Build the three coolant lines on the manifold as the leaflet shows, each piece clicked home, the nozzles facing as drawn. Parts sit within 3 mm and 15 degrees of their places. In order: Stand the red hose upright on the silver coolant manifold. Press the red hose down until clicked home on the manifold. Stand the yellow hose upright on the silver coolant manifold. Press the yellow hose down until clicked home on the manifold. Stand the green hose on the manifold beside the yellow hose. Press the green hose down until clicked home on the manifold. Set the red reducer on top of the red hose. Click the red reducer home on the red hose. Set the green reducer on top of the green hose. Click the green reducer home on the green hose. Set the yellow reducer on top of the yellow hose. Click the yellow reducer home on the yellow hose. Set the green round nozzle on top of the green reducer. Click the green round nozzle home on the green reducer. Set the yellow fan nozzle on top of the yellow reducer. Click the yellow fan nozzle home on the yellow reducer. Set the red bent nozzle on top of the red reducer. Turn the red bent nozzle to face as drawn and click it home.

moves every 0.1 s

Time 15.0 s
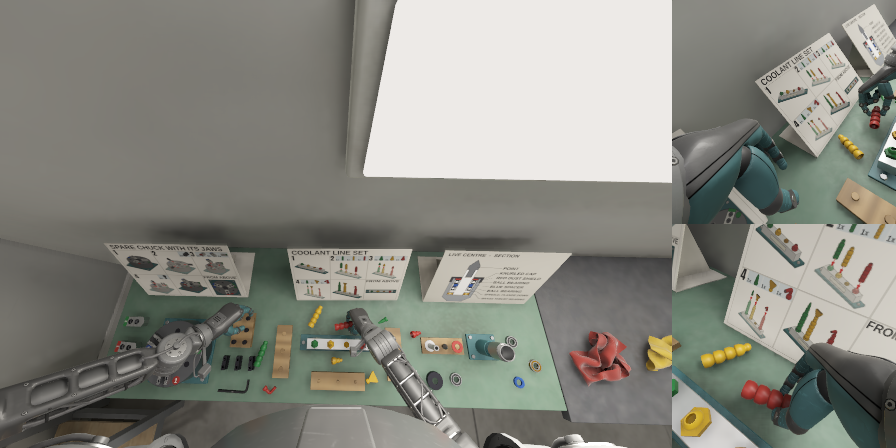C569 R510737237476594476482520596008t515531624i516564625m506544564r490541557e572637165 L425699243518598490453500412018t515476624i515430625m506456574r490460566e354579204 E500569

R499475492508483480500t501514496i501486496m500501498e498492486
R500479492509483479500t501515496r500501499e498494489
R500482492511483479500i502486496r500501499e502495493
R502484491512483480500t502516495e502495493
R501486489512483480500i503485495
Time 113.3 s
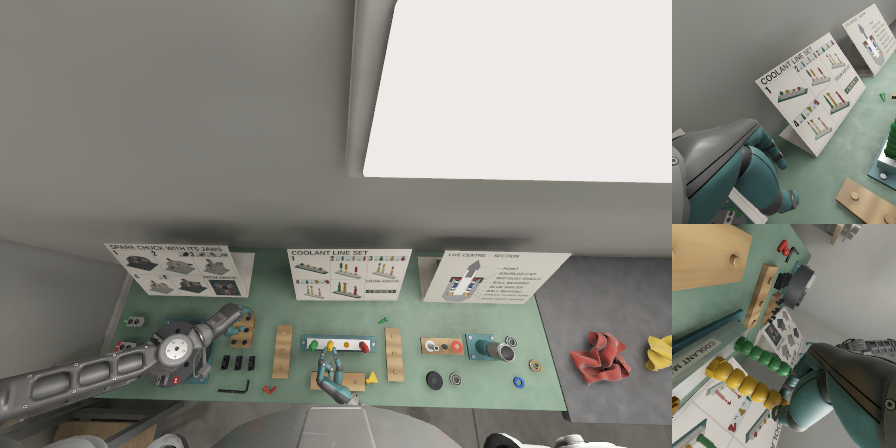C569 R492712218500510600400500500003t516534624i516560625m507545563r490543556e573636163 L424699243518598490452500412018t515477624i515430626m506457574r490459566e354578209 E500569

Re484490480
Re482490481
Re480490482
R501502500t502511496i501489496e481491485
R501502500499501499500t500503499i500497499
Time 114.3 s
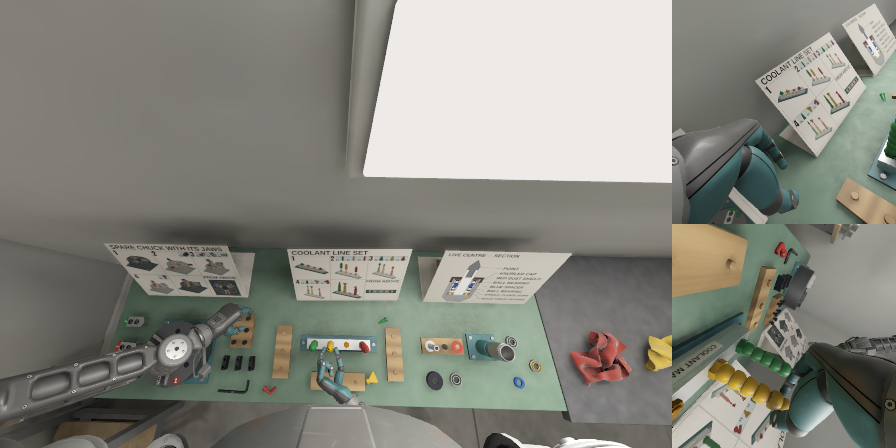C569 R492713218500515599400500500012t516528624i515565625m507545564r490543557e564629152 L424698243518598490452500412018t515477624i515430626m506457574r490459566e354578209 E500569

R501495501477500500500t500497500i500504500m499500506r500497507
R501495502473500500500t499500500i499500500m499500506r500499505
R500494503471500501500m499499505r500500504
R500494503471500501500i500498500m500500502
R500494504471500500500i500499500m500500502
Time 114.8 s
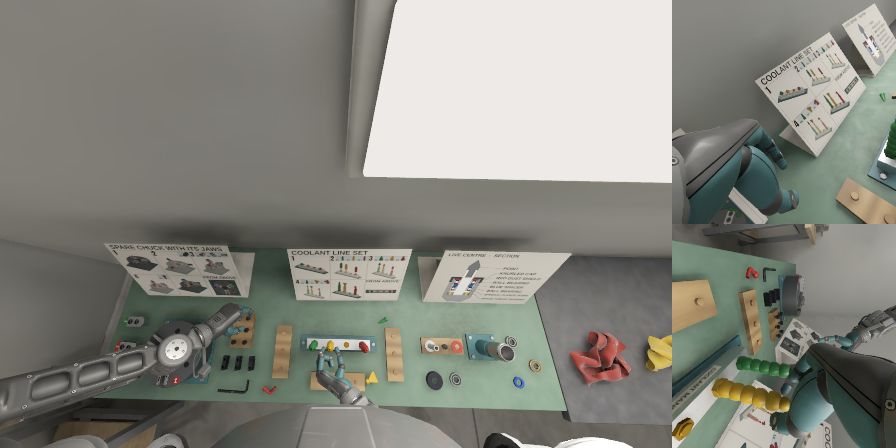C569 R492712219500561580400500501015t515526624i515568625m506544572r490540565e570620144 L424698243518598490452500412018t515477624i515430626m506457574r490459566e354578209 E500569

R500495504471500500500m500500502r500500501
R500495504470500500500m500500502
R500496505470500500500m500499501e496506504
R500496505471499500500e502515514
R500497506471499500500e509524524
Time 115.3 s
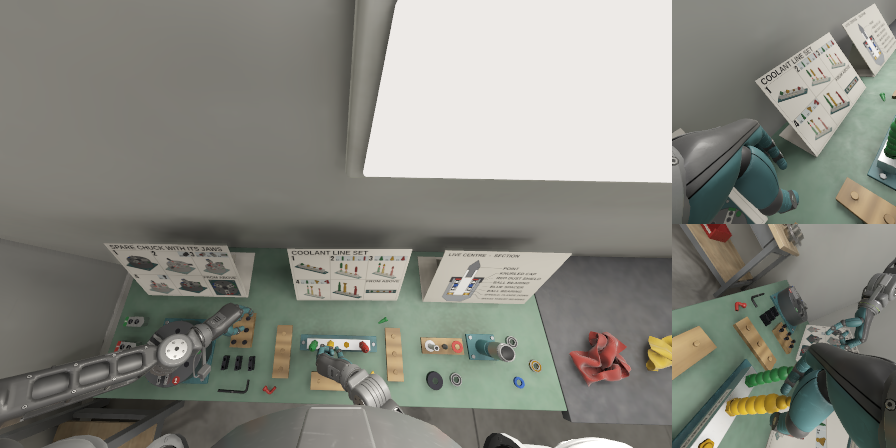C569 R492711220500591540400500500015t515526624i515568625m506543574r490540566e569621144 L424698243518598490452500412018t515477624i515430626m506457574r490459566e354578209 E500569

R500498505471500500500e512528531
R500499505472500500500e506528532
R501500504476500500500e501522527
R500499503482500500500e500517523
R500500502490500500500
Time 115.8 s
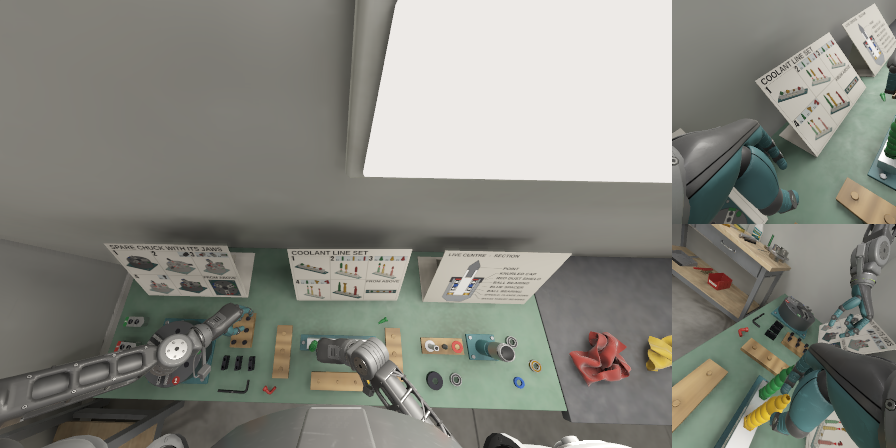C569 R492710220500600502400500501015t515526624i515568625m506543574r490540566e572633158 L424698243518598490453500412018t515477624i515430626m506457574r490459566e354578209 E500569

hold
hold
hold
R500500500i500499500
R500500499t500502500i500497500
Rt501508498i501492498m500500499r500500498
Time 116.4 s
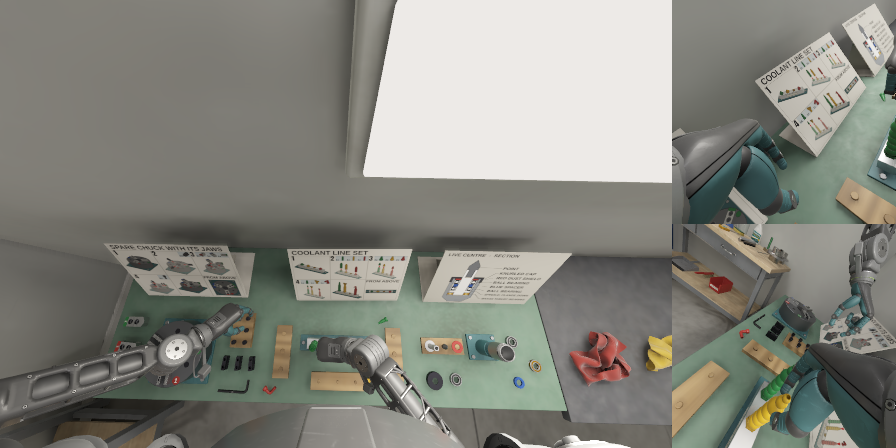C569 R492711220500600500400500501014t515526624i515567625m506543574r490540566e572634160 L424698243518598490452500412018t515477624i515430626m506457574r490459566e354578209 E500569

R499500499t500503499i500497499m500500501r500501500
Rt501508498i501492498m500500499r500500498
Rt500499501i500500501m500500501r500500501
Rt501505499i501494499m500500498r500500499
Rt501511497i502489496m500500497r500500497
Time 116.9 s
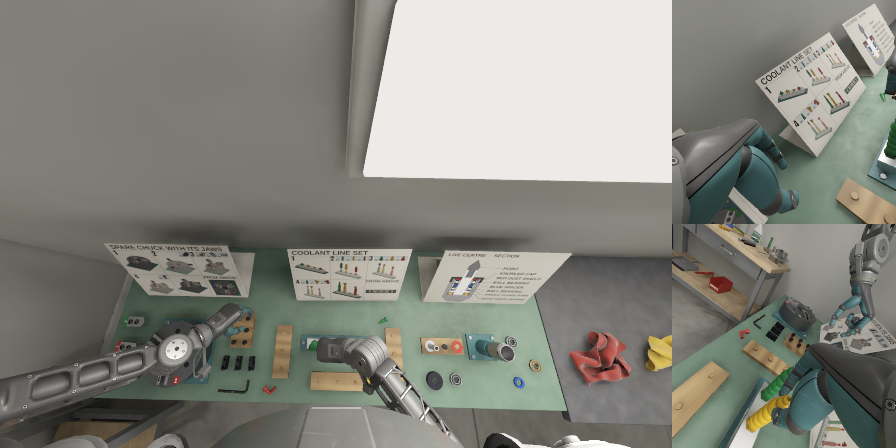C569 R492711220500600500400500501005t516532623i516561624m506543573r490540565e572633159 L424698243518598490452500412018t515477624i515430626m506457574r490459566e354578209 E500569

Rt502518494i503482493r500500497
Rt502523491i503478490m500500497r500500497
Rt502523490i503478490m500500497r500500497
Rt503525489i504476489m500500497
Rt503525490m500500497r500501497
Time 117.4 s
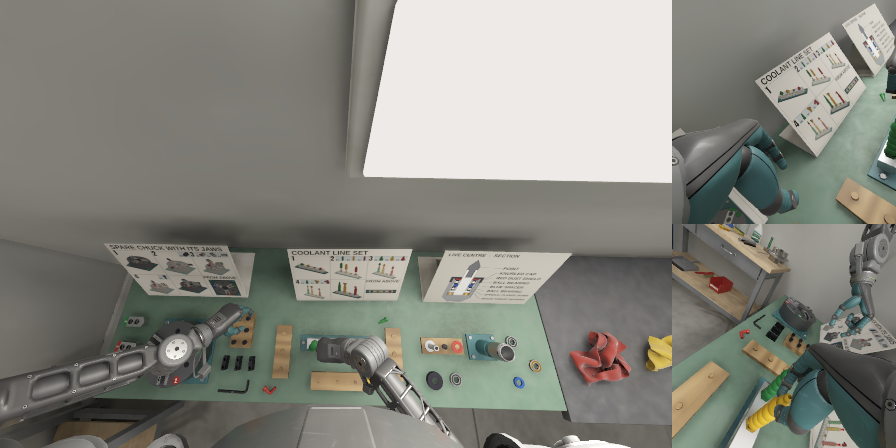C569 R492711220500600500400500501001t514535622i518560624m506543568r490540560e572633159 L424698243518598490452500412018t515477624i515430626m506457574r490459566e354578209 E500569

Rt505523491i501475489m500500497r500501497
Rm500500497
hold
R502503500t505524490m500501498r500501498
R503507500
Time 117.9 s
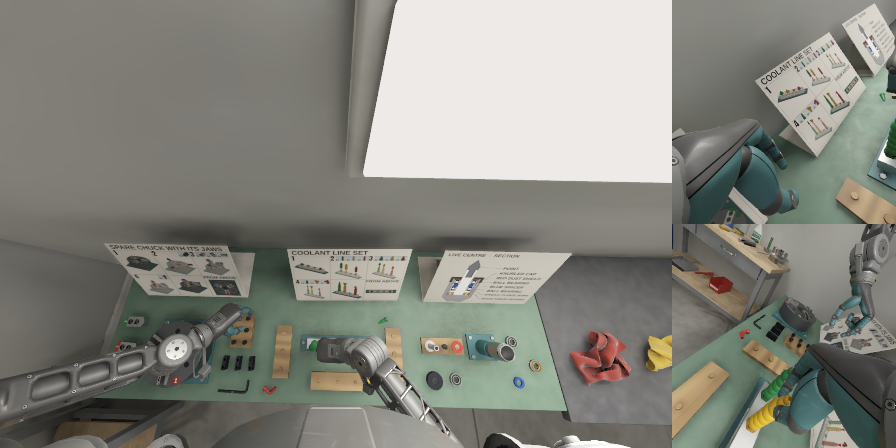C569 R492711220500600500400500501002t515535623i517559624m507544564r490542556e572633159 L424698243518598490452500412018t515477624i515430626m506457574r490459566e354578209 E500569

R503510500
R504513500
R505515500t504524490m500501499r500501500
R506517501
R506517500
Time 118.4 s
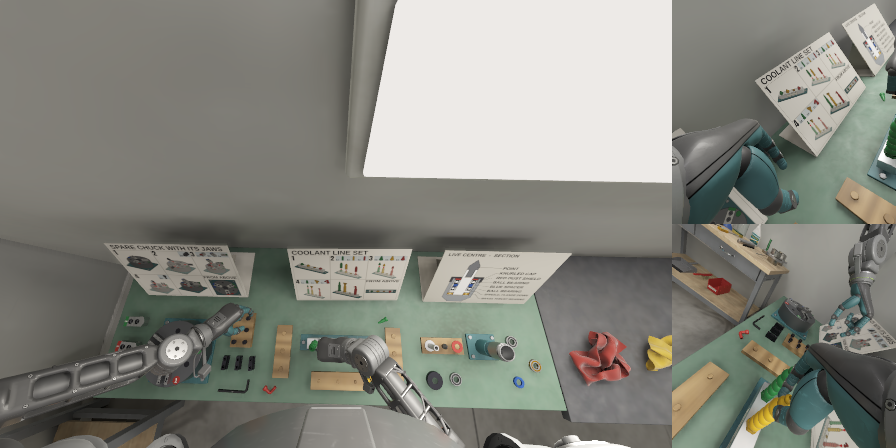C569 R492712220498600500400498501003t515534623i517558624m507545563r490543556e573634160 L424699242518598490452500412018t515477624i515430626m506457574r490459566e354578210 E500569

hold
hold
R506511500
R505506500
R503501500
R502497501
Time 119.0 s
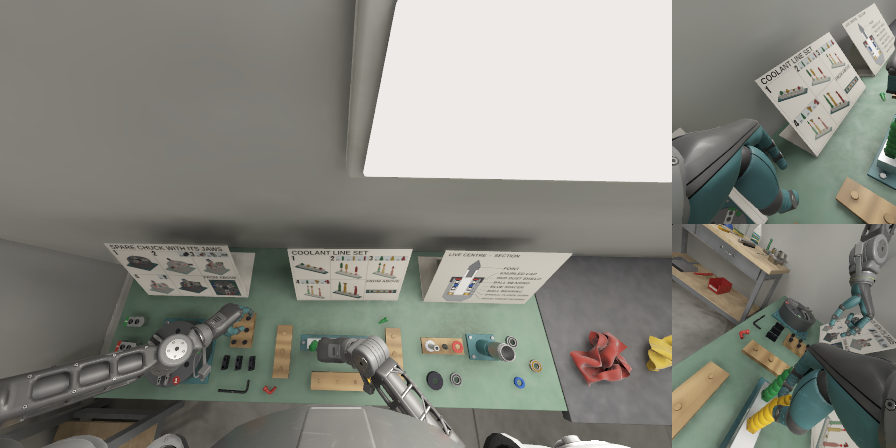C569 R492711220499600500400499501003t515534623i517559624m507545563r490543556e573634160 L424698242518598490452500412018t515477624i515430626m506457574r490459566e354578209 E500569

R501497501
hold
R501498501
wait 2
R501499501t501513496i501487495
R501500501t500499500i500499500
Rt500498500i500502500
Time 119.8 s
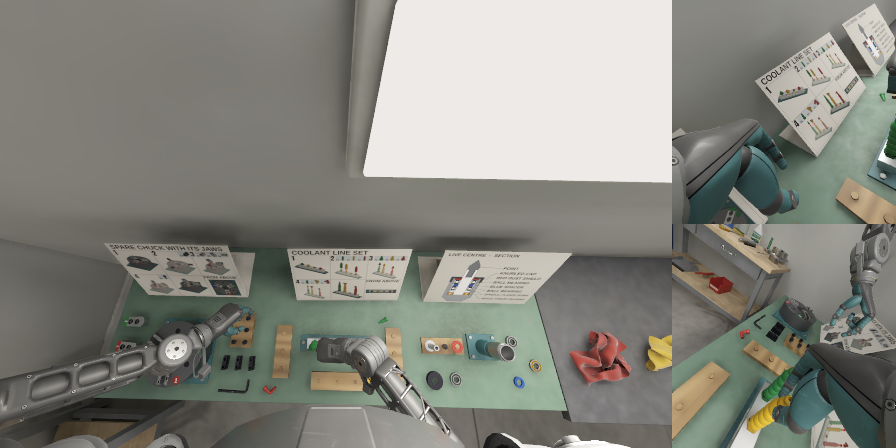C569 R492711220500600500400500501005t515533623i516560625m507545563r490543556e573634160 L424698243518598490452500412018t515477624i515430626m506457574r490459566e354578209 E500569

Rt501496500i501504500
Rt500496500i500504500
R501498500
R500488500i500502500
R501477500500499500500e500496494
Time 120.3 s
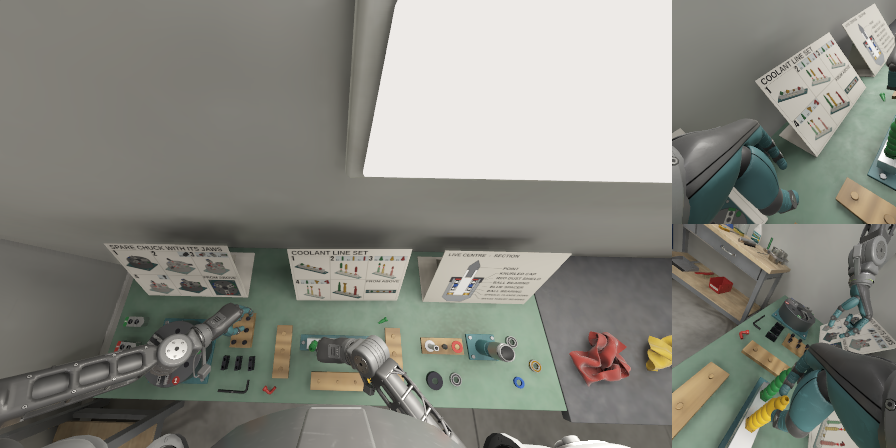C569 R492708220500600501400500500011t515529623i517565625m507545563r490543556e573633160 L424698243518598490452500412018t515477624i515430626m506457574r490459566e354578209 E500569

R503467501499493500500t500498500m500499502r500499502e505499500
R508463503498485500500i499501500m500499505r500499505e511505511
R516467507498478500500t500498501i499502501m500500506r500499505
R523477510498474500500i499502501m500500506r500499505
R528489512498471499500t500499501m500500503r500499505
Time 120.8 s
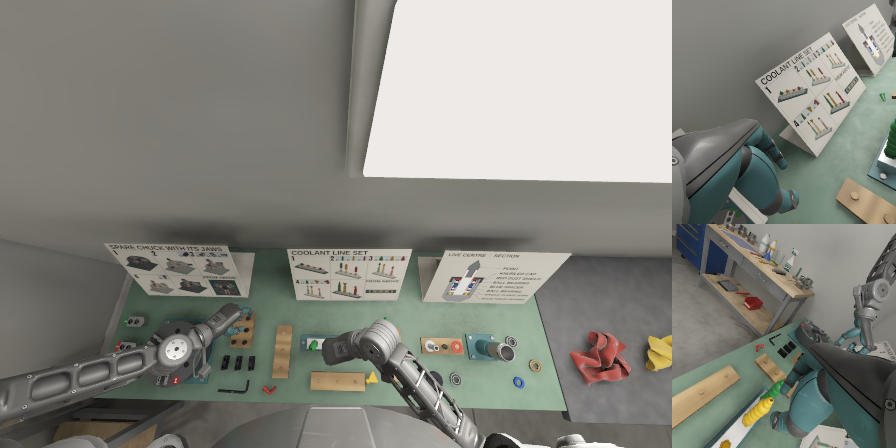C569 R499693223500600498405500469014t515526624i516567625m507544569r490542562e580636167 L424698243518598490452500412018t515477624i515430626m506457574r490459566e354578209 E500569

R529499513497471499500m500500502r500499504
R529506512497471498500i499500500m500500502r500499503e513512541
R528510511497471498500r500499502e509509538
R525513511498471498500m500500502
R524516511498471498500m500500502
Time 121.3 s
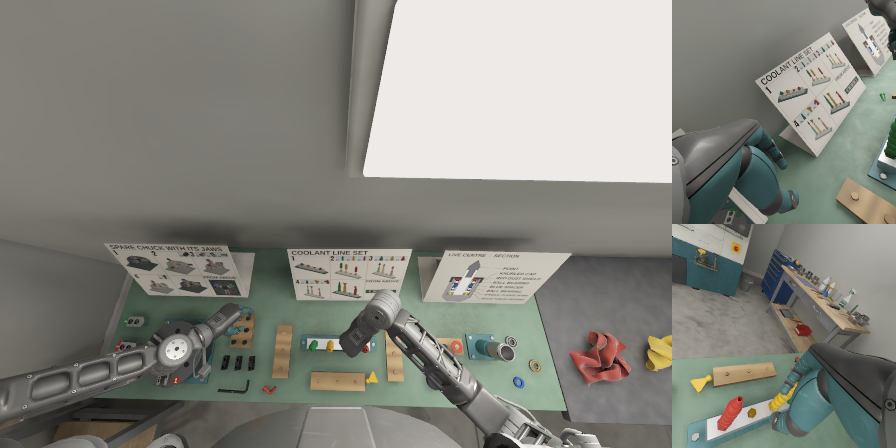C569 R513697228505600496432501427015t515526624i515568626m507544572r490540566e587641187 L424698243518598490452500412018t515477624i515430626m506457574r490459566e354578209 E500569

R523518510498471498500
R523519509498471498500
R522520509499472498500m500499501
R521522508499472498500e499502526
R520524507499472497500
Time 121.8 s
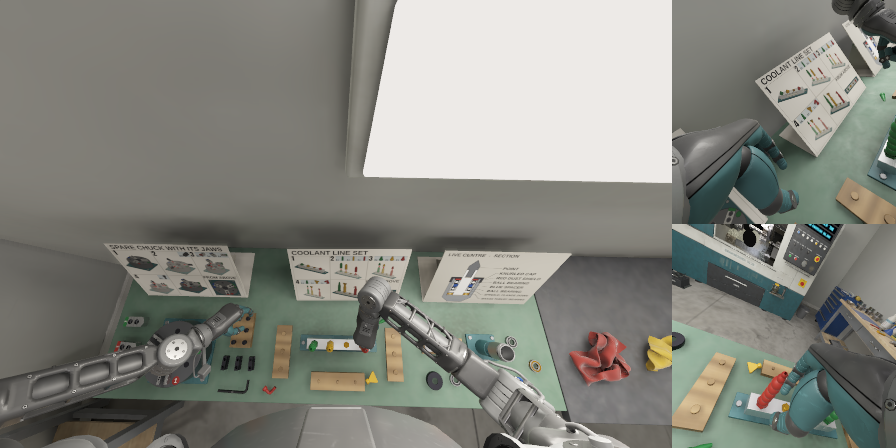C569 R525707233511599497475500403014t515526624i515568626m507543574r490540566e589643203 L425699243518598490452500412018t515477624i515430626m506457574r490459566e354578209 E500569

R519525507500471497500
R519527508500471497500
R520530507500471498500
R518534507500472498500
R517537506501473498500
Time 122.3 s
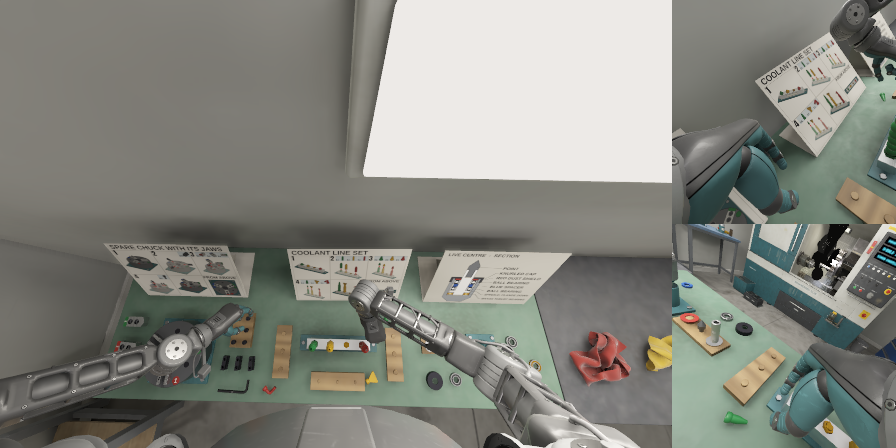C569 R535722237515599504525500403014t515526624i515568626m507543574r490540566e588643215 L425698243518598490452500412018t515477624i515430626m506457574r490459566e354578209 E500569

R512535504501478498500
R507530502501484499500
R503518501
R501506501500497500500
hold
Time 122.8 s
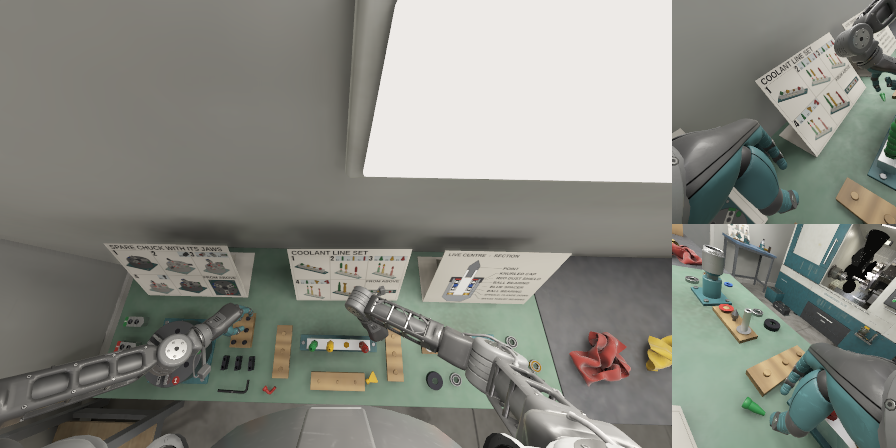C569 R538732238516598508543500410014t515526624i515568626m507543574r490540566e584643220 L424698243518598490452500412018t515477624i515430626m506457574r490459566e354578209 E500569

hold
hold
R508507503t500504499i500496499
R515515507500501500500t501514497i502486497m500500498r500500498
R519520510t501506499i501494499m499500500r500500499
R515520509t501514496i502486496m500500498r500500498
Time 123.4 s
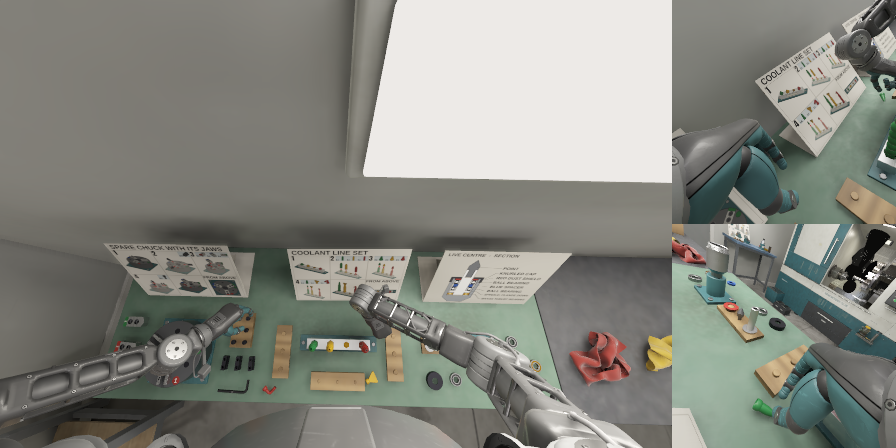C569 R543737240516598507543500410001t516535623i516558624m507543573r490540565e584643221 L425698243518598490452500412018t515477624i515430626m506457574r490459566e354578209 E500569

R510519506t500494502i499506502m500500502r500500501
R506517504t499494502
R503516502
R502514500r500500501
R500509500
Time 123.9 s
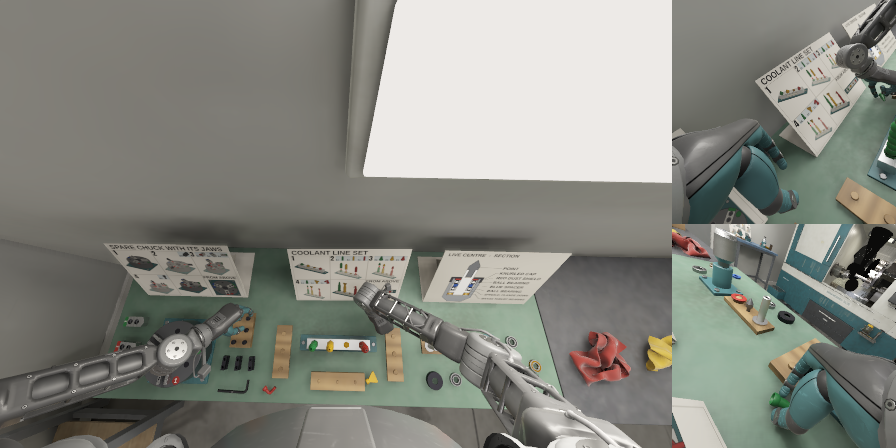C569 R546746242516598507543500410008t515530624i515564626m507543575r490540566e581644222 L424698243518598490452500412018t515477624i515430626m506457574r490459566e354578209 E500569

hold
hold
R501502499t500498500
hold
Rt500504500i500494500
hold
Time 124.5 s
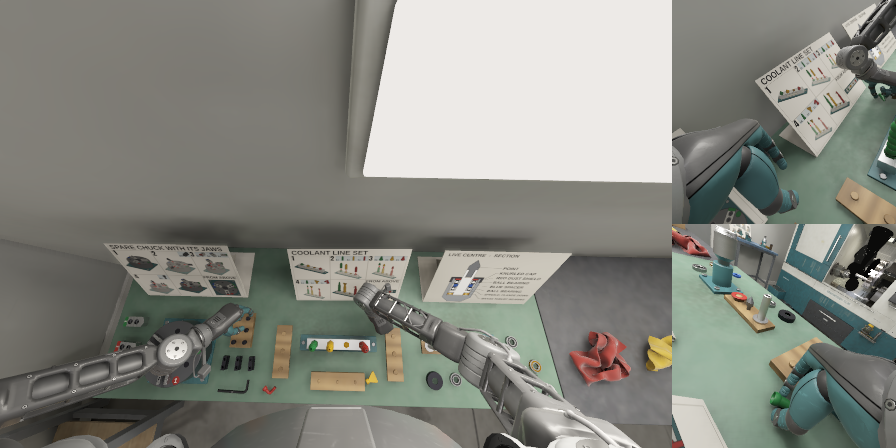C569 R546746242516598507543500410007t515531624i515563626m507543575r490540566e580644222 L425698243518598490452500412018t515477624i515430626m506457574r490459566e354578209 E500569

Ri501494500
Rt500504500i501494499
Rt500504500
Rt500502499i501493498m500500499
R500502501t501508497i502487496m500500497r500500498
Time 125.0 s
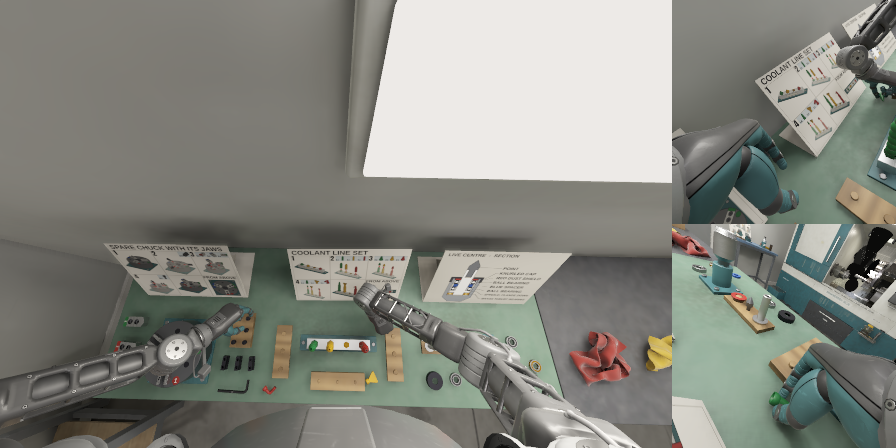C569 R546746242516598507543500410002t515535624i516560626m507543574r490540566e581644222 L425698243518598490452500412018t515477624i515430626m506457574r490459566e354578209 E500569

Rt501514495i503481493r500500497
Rt502516494i503482493m500500497
Rt502516494m500500497r500500497
Rm500500497r500500497
Rm500500497
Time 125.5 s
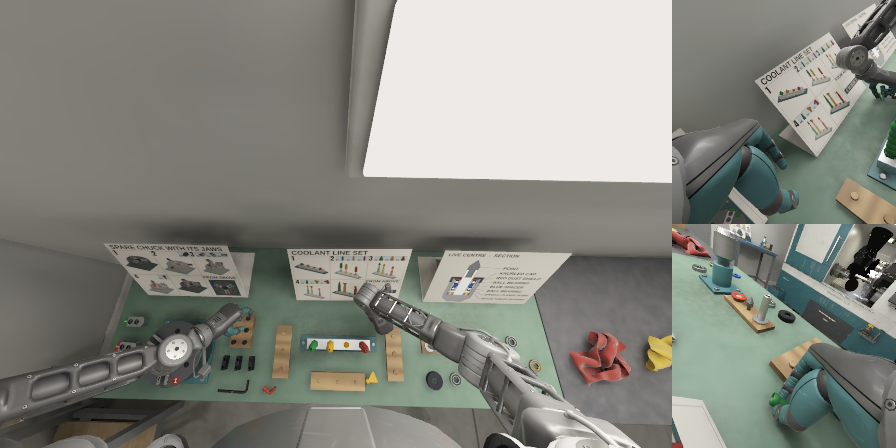C569 R546746242516598507543500410000t515535624i516558626m507543569r490540561e580644222 L425698243518598490452500412018t515477624i515430626m506457574r490459566e354578209 E500569

Rm500500497r500500497
hold
Rm500500497r500501497e502498507
Re504494516
Rt502516495m500500497r500501498e505492523
Re504491525
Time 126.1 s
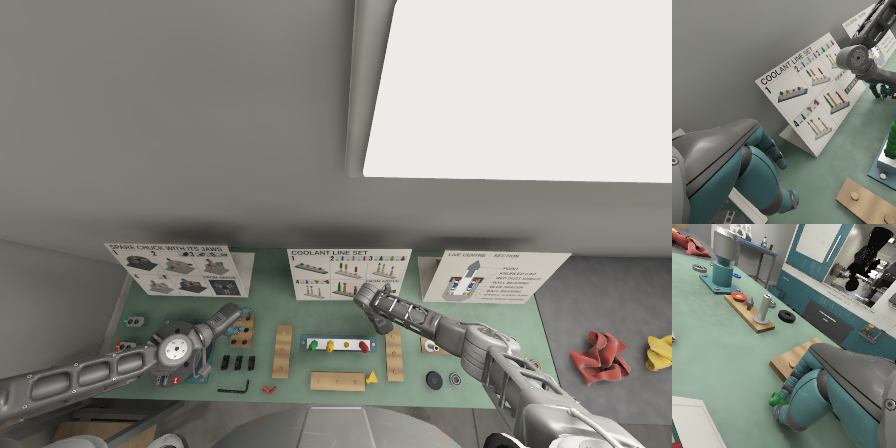C569 R546746242516598507543500410000t515535624i516557625m507544565r490541557e582642227 L424698243518598490452500412018t515477624i515430626m506457574r490459566e354578209 E500569

Re503490526
R499502501m500501498r500501499e500490526
Re499489526
Re497489525
Re495488525
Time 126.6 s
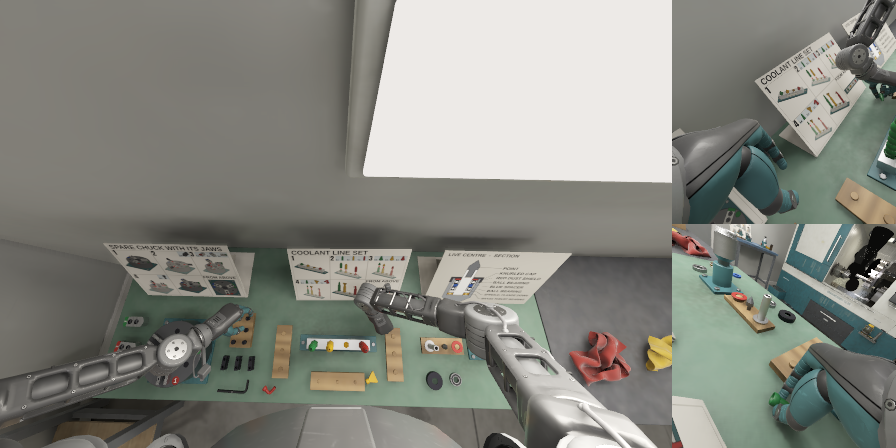C569 R546746242516598507543500410001t515535624i516558626m507545563r490542556e582637240 L425698243518598490452500412018t515477624i515430626m506457574r490459566e354578209 E500569

Re493488524
R499495500e497487522
R496481499e507487516
R492466497500502501500t502514495i502486495r500501499e518485512
R486456495498505503500t502509497i502491497
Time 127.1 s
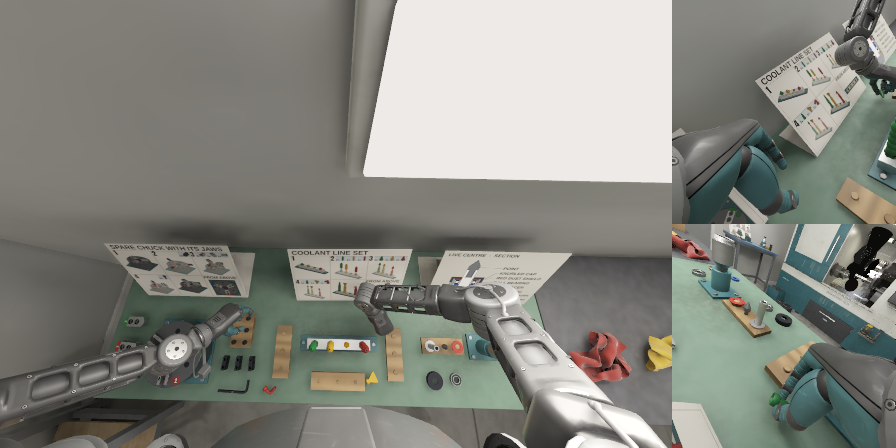C569 R544740242515599508542501409001t515535624i516558625m507545563r490542556e584630249 L424698243518598490452500412018t515477624i515430626m506457574r490459566e354578209 E500569

R481454494497509507500t502510497i502489497
R478459493495515512500t501512496i502487496
R479466493495520516500t501514495i502485494
R480472493495522518500t502516495i503483494
R481475493497521519500t502517494i503483493
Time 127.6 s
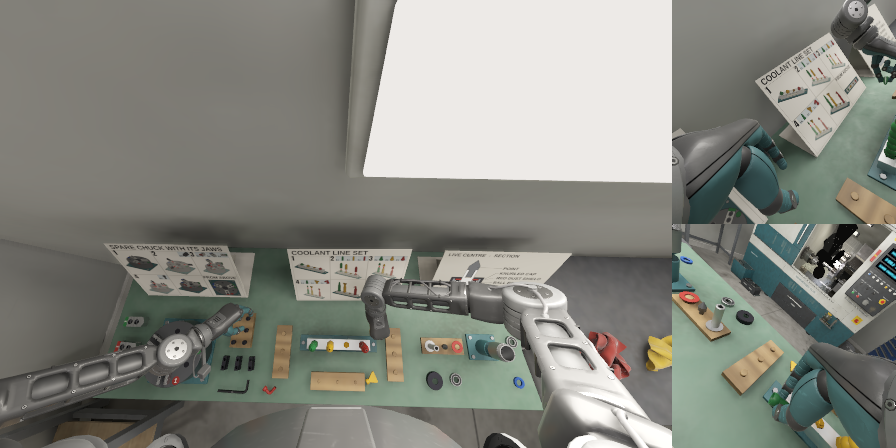C569 R533721238495600500517501401001t516535624i516557626m507545562r490543555e600623247 L425698243518598490452500412018t515477624i515430626m506457574r490459566e354578209 E500569

R482478492498521519500
R482480492499522519500t502516494
R482482492501522518500
R482483492503521518500
R482485491504521518500
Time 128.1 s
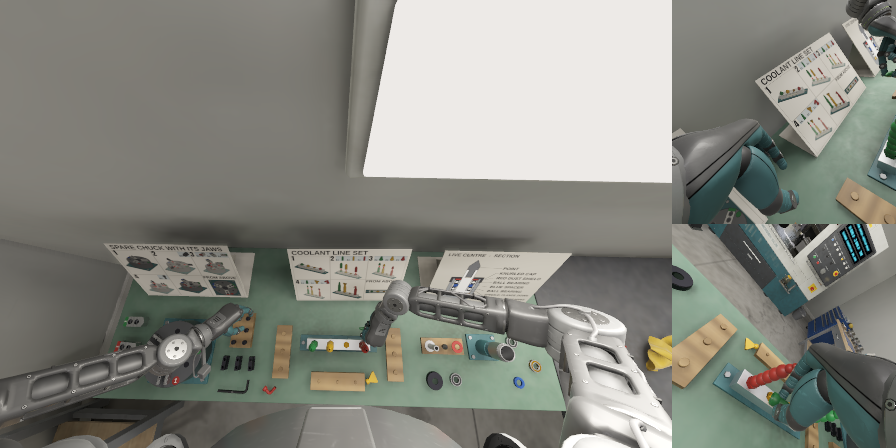C569 R523710234465593508480500402001t516535624i516558626m507545562r490543555e614618235 L424698243518598490452500412018t515477624i515430626m506457574r490459566e354578209 E500569

R482486491505521518500
R481487491506522518500
R480487490508521517500
R480488489509521516500
R479489490511521515500
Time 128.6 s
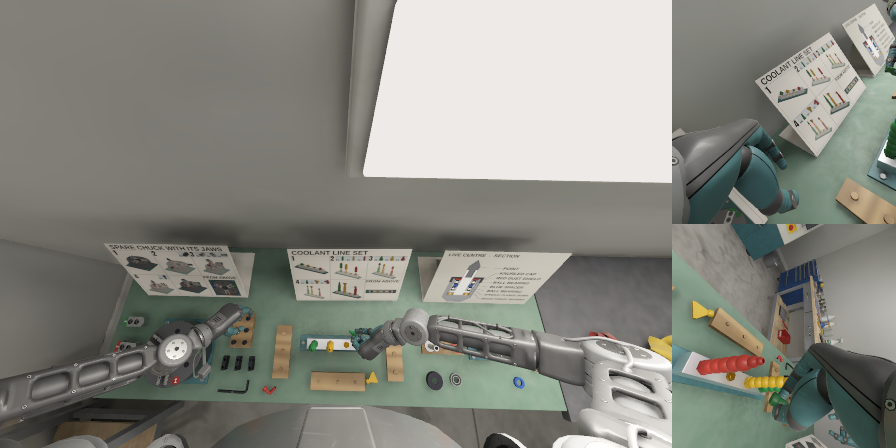C569 R512703231447578534446500416001t516535624i516558626m507545562r490543555e622616221 L424698243518598490452500412018t515477624i515430626m506457574r490459566e354578209 E500569

R479490490511522515500
R478490490512521514500
R479492490512519512500
R479493490512518510500
R478494490513519510500
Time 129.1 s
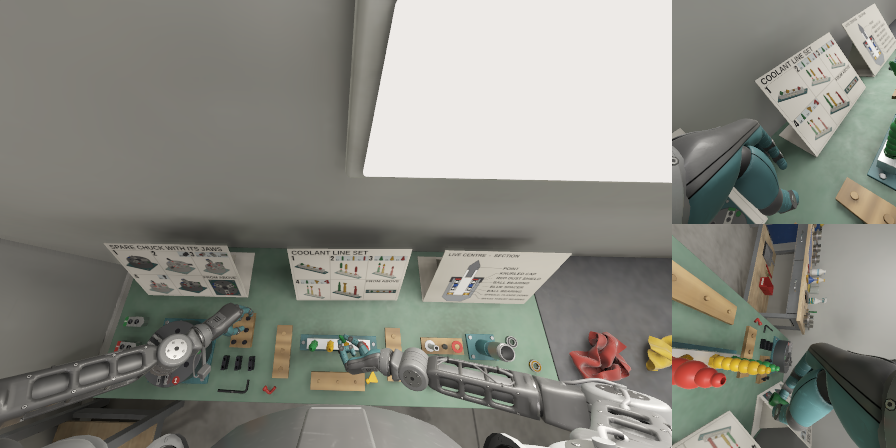C569 R502697227449556566421499439001t516535624i516558626m507545562r490543555e620621201 L424698243518598490452500412018t515477624i515430626m506457574r490459566e354578209 E500569

R476495489515521509500
R473496489516522509500
R472497489516522507500
R470498489517522506500t502514496i503486495
R469501489518522505500t502515495i503484494
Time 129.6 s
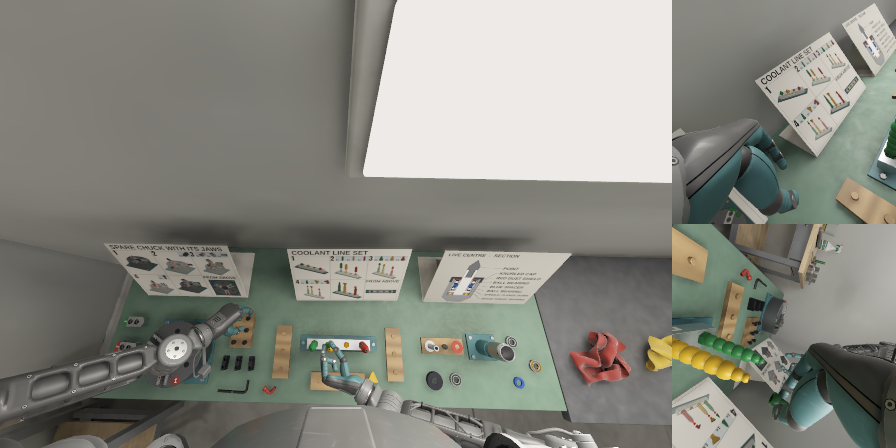C569 R490694223473528592404499472001t516535624i516558626m507545562r490543555e603631180 L425698243518598490452500412018t515477624i515430626m506457574r490459566e354578209 E500569

R468507489518521504500t502516494
R469512491517520502500t502517494
R476517492512515501500
R484520495507509500500
R495516499t502514495i502486494
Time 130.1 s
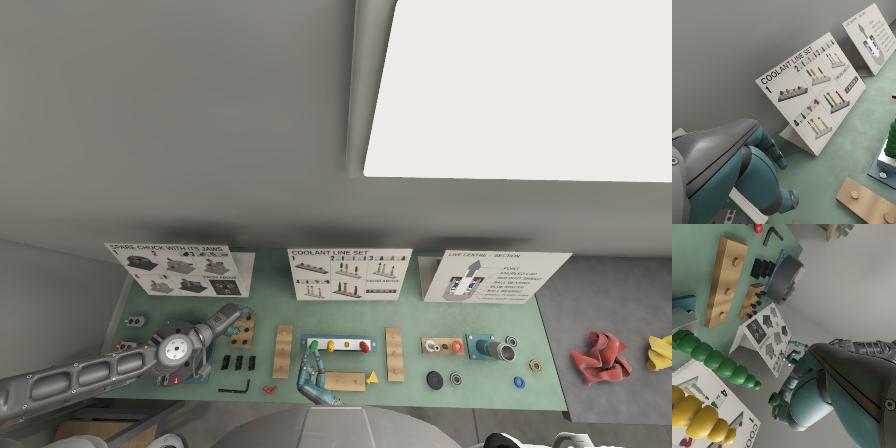C569 R478700219500503600400498500001t516535624i517558626m507545562r490543555e573640172 L424698243518598490452500412018t515477624i515430626m506457574r490459566e354578209 E500569

R499508500t502515495i502484494
Rt502514496i502485495
Rt501509497i501491497
Rt501507498i501492498r500500501
R500502500501500500500m500500501
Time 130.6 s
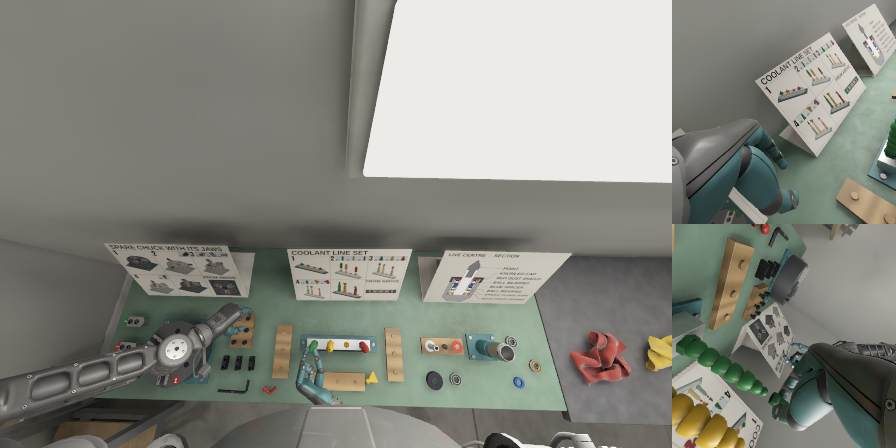C569 R477702219500503600400499500001t516535624i516558626m507545562r490543555e571641173 L424698243518598490452500412018t515477624i515430626m506457574r490459566e354578209 E500569

R499507500503500499500
R498511500503500499500t501507498i501491497
R499511500502500499500
R500508500
hold
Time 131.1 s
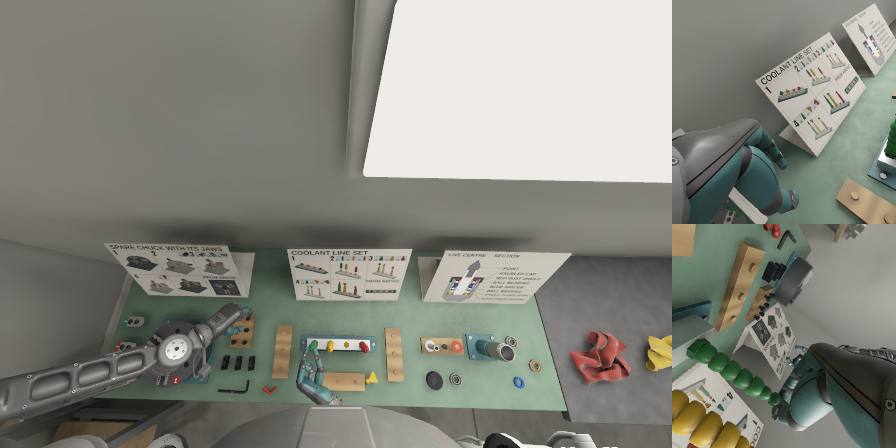C569 R477706219500499600400500500002t516535624i516558626m507545563r490543556e567642174 L424698243518598490452500412018t515477624i515430626m506457574r490459566e354578209 E500569

hold
hold
R500501500t501504499i501496499
Rt500501500i500499500
Rt500498500i500502500
R500500500499499500500t500496500i499504500
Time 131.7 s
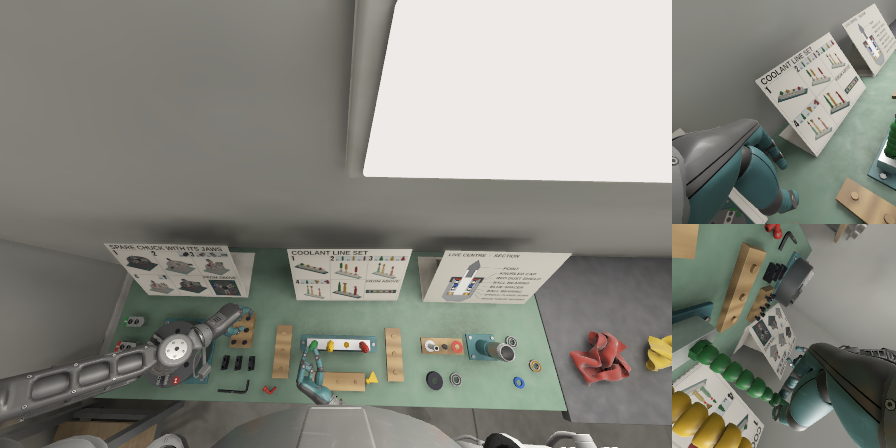C569 R477706219500499600400500500003t515534624i516560626m507545563r490543556e567642174 L424698243518598490452500412018t515477624i515430626m506457574r490459566e354578209 E500569

R501499501495494500500t500493500i499508499m500500502r500499502
R503498501491487499500t500493500r500499505e534498509
R505498501487482498500t500497500i500504499m499499507r500499505
R505497501484479497500m499499504r500499505
R503496502482478496500i500499500r500499505
